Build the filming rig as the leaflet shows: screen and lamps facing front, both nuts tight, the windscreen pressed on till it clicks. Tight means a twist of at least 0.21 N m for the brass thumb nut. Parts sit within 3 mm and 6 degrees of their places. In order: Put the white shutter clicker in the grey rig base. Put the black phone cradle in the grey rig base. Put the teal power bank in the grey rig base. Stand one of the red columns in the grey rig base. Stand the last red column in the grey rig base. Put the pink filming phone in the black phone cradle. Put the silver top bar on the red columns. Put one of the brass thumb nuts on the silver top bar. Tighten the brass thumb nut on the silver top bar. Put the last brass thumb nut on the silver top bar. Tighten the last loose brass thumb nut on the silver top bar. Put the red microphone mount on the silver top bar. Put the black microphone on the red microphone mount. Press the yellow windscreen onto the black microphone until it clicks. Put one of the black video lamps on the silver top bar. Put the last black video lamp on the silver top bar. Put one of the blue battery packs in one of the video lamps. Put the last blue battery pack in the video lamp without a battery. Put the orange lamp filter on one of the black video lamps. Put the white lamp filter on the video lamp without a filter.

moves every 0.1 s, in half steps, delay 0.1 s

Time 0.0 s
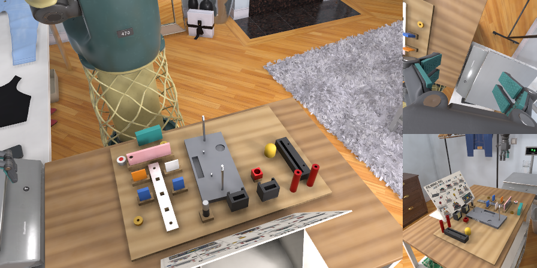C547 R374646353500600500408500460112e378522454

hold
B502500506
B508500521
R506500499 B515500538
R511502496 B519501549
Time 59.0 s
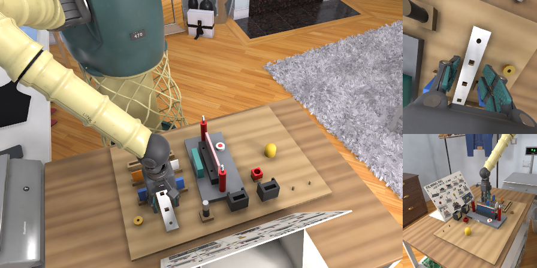C547 R464711381500600500405500468051e383567401

R501526501
R500526500
R500516500
R500506500
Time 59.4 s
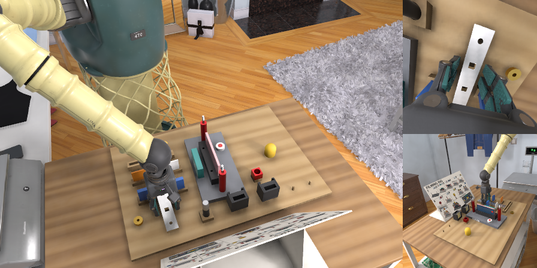C547 R464716381500600500405500468051e385569400

R500500500500500500460
R500500500500500500460
R501500501500500500460
R501500501500500500462
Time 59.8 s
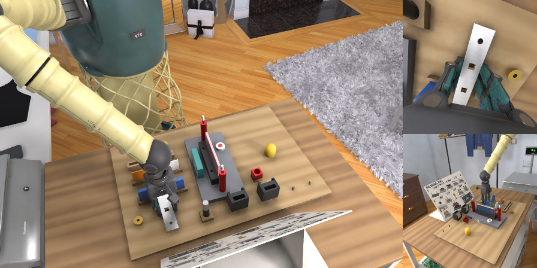C547 R464716381500600500405500468035e385569400

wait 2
R500494500
R500482500e489492502
R501460501e478482506
R503434503e471466512
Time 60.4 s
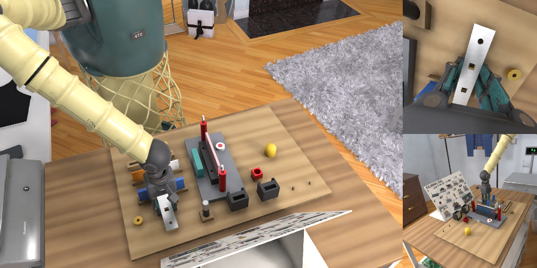C547 R464714381500600500405500468035e383567401

R508410506e470454521
R518394514500502500500e473448527
R531390523e486448529
R548398533501502501500e505450530
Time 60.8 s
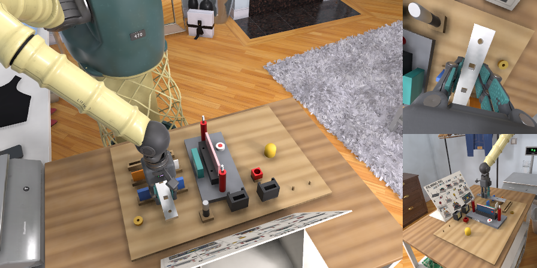C547 R466698382501600500405501468035e379559405

R563412543501504501500e527458530
R576430553
R587448559501504501500
R594468564503504500500e577484523
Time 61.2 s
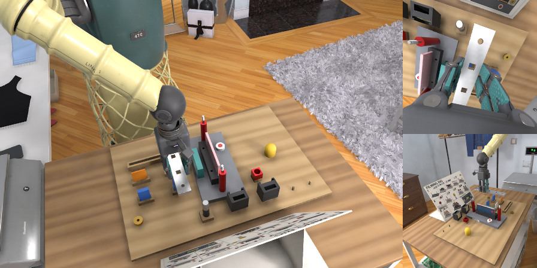C547 R481677392500600500404500471035e388548413

R593488565501504499500e578496519
R586504560501504499500e578504516
R569510548500504500500e569508514
R546514531
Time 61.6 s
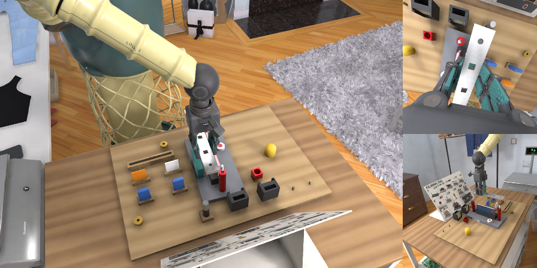C547 R500676405500600500403500474035e404547417

R523514517
hold
R500500500
hold
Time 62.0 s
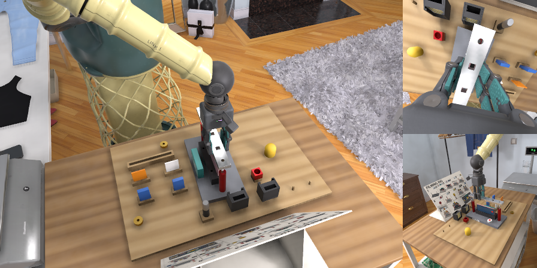C547 R504678408500600500403500474035e408548418

hold
R500500500
R499504501503500500500
R499508501
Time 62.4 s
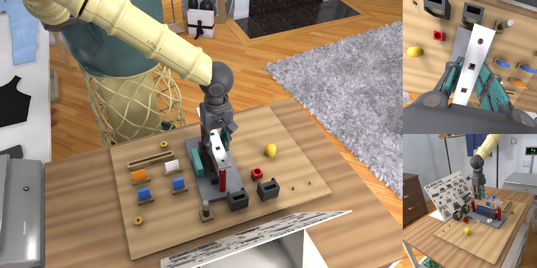C547 R504679408500600500403500474035e408549417

R500510500
R501508501
R501506501
R500506500
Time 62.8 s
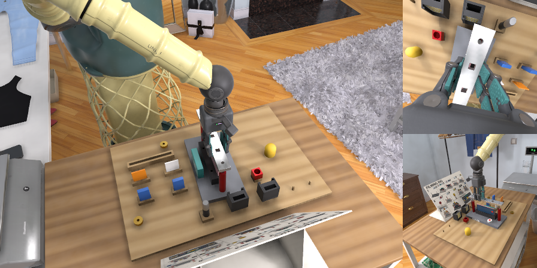C547 R505681408500600501403500474035e409550417

R499508501
R499508501
R500508500
R500508500
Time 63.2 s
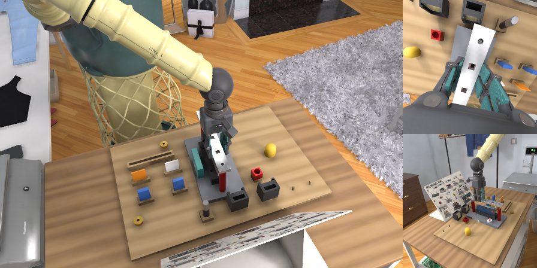C547 R504683408500600501403500474035e410551417

R500508503
R501506501
R501506501
R500508500
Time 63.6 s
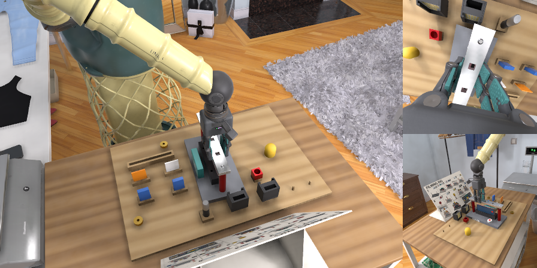C547 R504685408500600501403500474035e411552417

R499508501
R500506500
R501506501e499508493
R501508501
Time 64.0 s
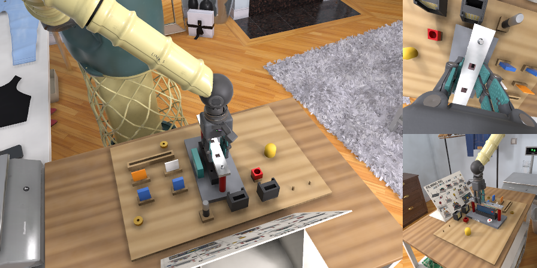C547 R504687408500600501403500474035e411552416

R500508500
R499506501
R499502501
hold
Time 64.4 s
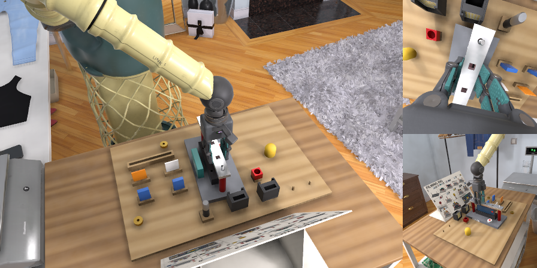C547 R504689408500600501403500474035e412554416

hold
R501502501500500500514
R501502501500500500510
hold
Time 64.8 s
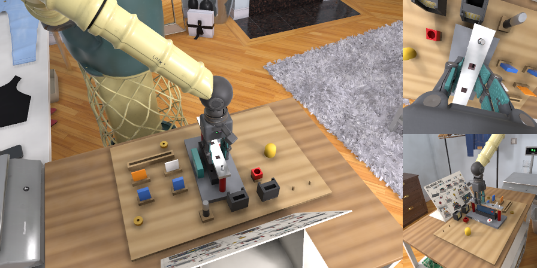C547 R504689409500600500403500474046e412554416

hold
R500494500
R500476500
R495460497
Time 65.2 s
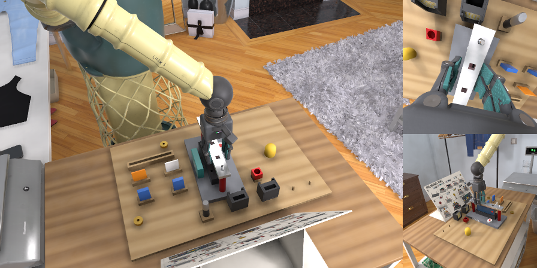C547 R504687408500600501403500474046e411553416

R478458487e460482498
R455472470500500500503e443490490
R425496449500500500503e429498480
R403516436500500500495e418506474
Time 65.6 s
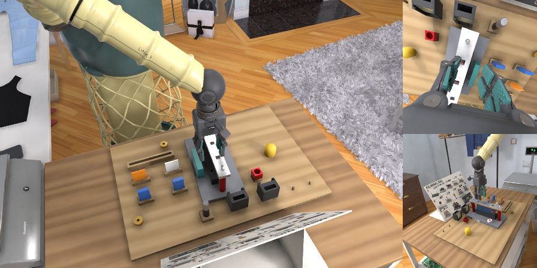C547 R498681404501600500403501474049e404550415

R398526433e417512472
R398534433e421518474
R398542433e424524474
R399546435e428528476
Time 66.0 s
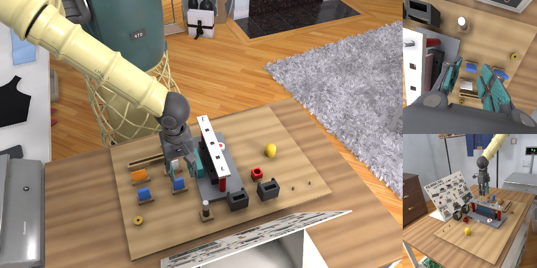C547 R476687389501600500403501474043e386552410

R400552436e431532476
R404554438e438534478
R411560440e446538478
R425562449e459540481
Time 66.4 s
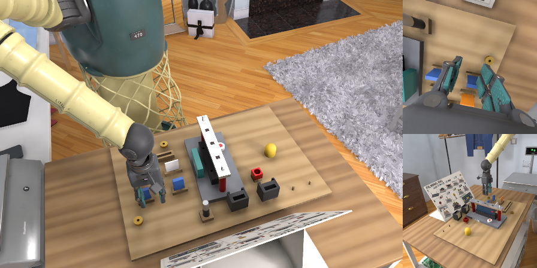C547 R452701374501600501403501474043e368562403

R450556467e480534483
R475540484e496520490
R492520497e503510495
R500504500
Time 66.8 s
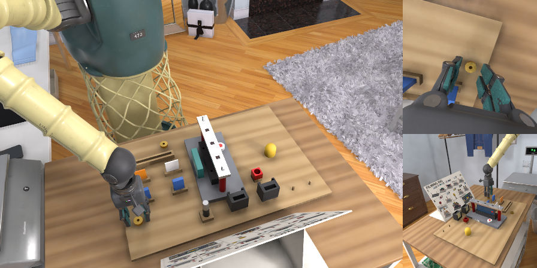C547 R445710369501600501403501474043e365567401

hold
hold
R500514500
R500526500
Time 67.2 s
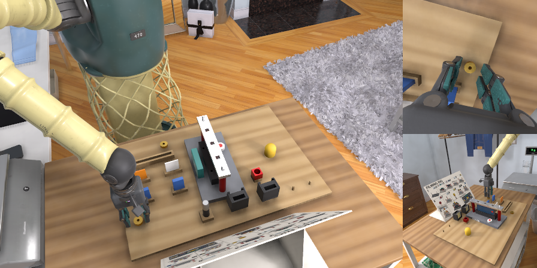C547 R445711369501600500403501474043e365568400

R500530500
R501524499500502500500
R500512500
R501502501500500500460
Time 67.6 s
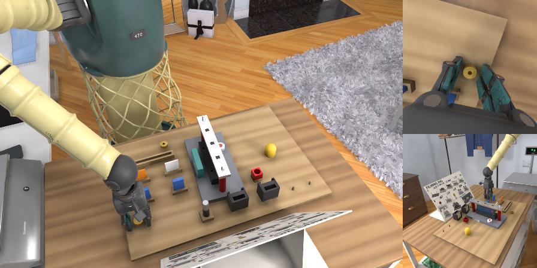C547 R445716368500600500403500475043e368570399

R500498503500500500460
R500500500500500500460
R500500500500500500470
R501498501500498500500
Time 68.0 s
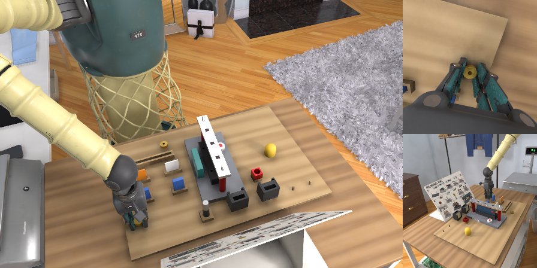C547 R445716368500600500403500475025e368570399

R508482503500488500500
R518464508500474500500e488492505
R537450515500452500500e490492504
R550444520500430500500e496496501
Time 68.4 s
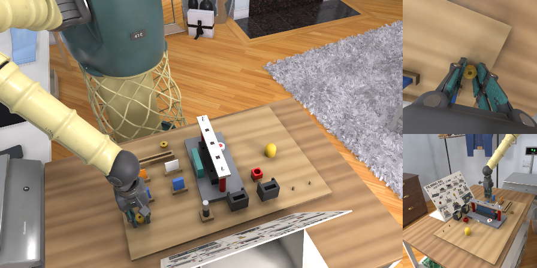C547 R449710370500600500410501456025e366569400

R561442523500416500500e503498500
R562448525500412500500e507504499
R562452525500410500500e513506497
R564454524500410500500e514508495
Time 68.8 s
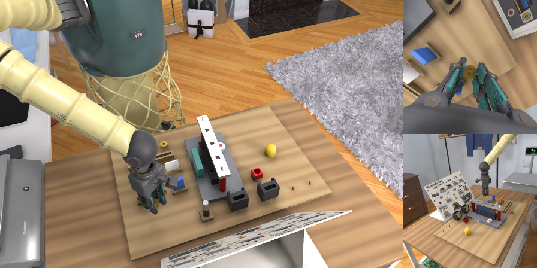C547 R462698375500600500455500411025e368569400

R565456525500410500500e520508496
R564460526500410500500e523510496
R564460526501410499500e523510496
R562460525501410499500e526512496
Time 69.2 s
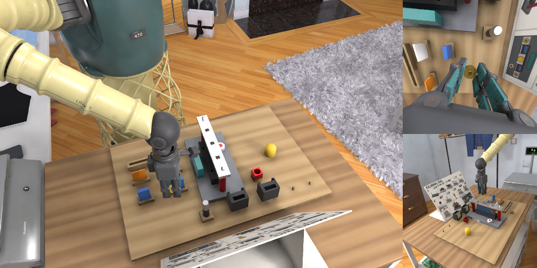C547 R475689381500600500520500402025e373571399

R564464524500410500500e531512496
R565466525500410500500e534512496
R565466525500410500500e534512496
R562468525500410500500e537514497
